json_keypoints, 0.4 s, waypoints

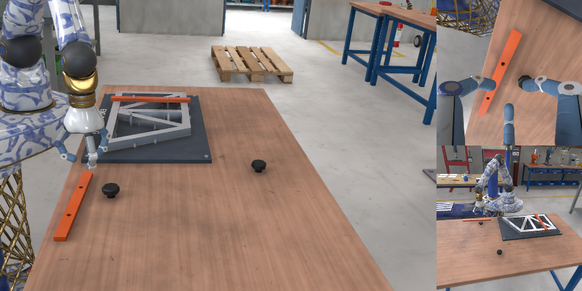R -45 -378 93, 2 0 -100, 53 -85 1, 48, tips 0 -32 133, 27 16 132, -28 16 132. Base. Camera -687 -1162 604, 76 49 -42, 56 -82 6
{"arm": {"points": [-46.8, -378.4, 212.9, -62.7, -349.2, 92.7, -26.6, -406.7, 93.1], "thumb": [0.0, -32.3, 133.0], "index": [27.1, 16.4, 132.3], "middle": [-27.7, 15.6, 132.5]}, "base": [0.0, 0.0, 0.000]}

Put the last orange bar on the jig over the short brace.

{"arm": {"points": [-87.2, -399.2, 175.9, -107.9, -372.7, 55.7, -66.6, -427.3, 56.1], "thumb": [0.0, -32.1, 132.9], "index": [27.2, 16.5, 132.2], "middle": [-28.0, 15.7, 132.6]}, "base": [0.2, 0.0, 0.000]}
